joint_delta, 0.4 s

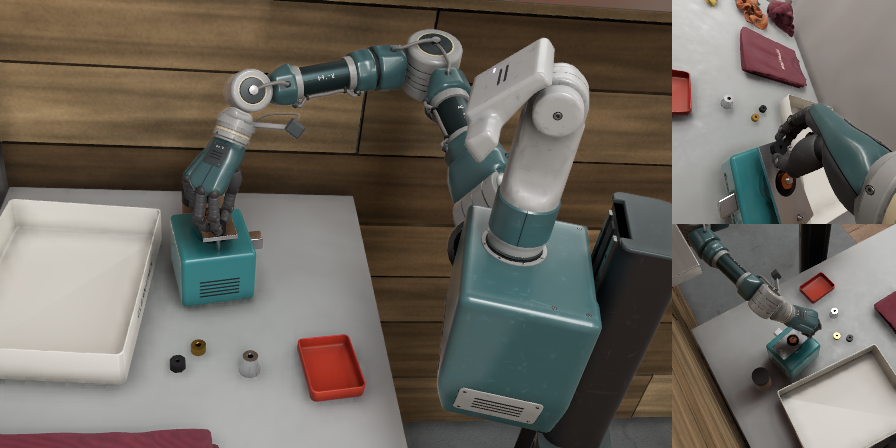R joints 123 65 -125 102 -48 57 127, 493 -211 172, -1 3 -100, 27 96 2, 18, tips 15 27 124, 24 60 125, 6 60 125, -10 40 64, -21 39 57. Torso joints 623. Base. Camera 183 781 953, 9 -80 -59, -98 -19 11

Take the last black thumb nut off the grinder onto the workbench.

R401394582350591753118484t501523493i498488496m500489496r500500495l501501497 B500500500
